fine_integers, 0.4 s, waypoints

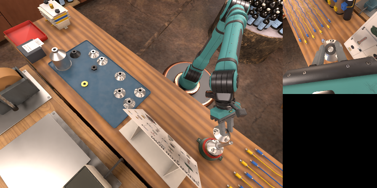R 533 463 272, 8 70 -71, 99 -12 0, 31. Base. Camera 961 377 874, -31 -35 -88, -84 53 8
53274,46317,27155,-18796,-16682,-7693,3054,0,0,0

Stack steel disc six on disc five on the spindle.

51064,52151,24903,-18721,-16667,-7713,2088,-4,-14,2
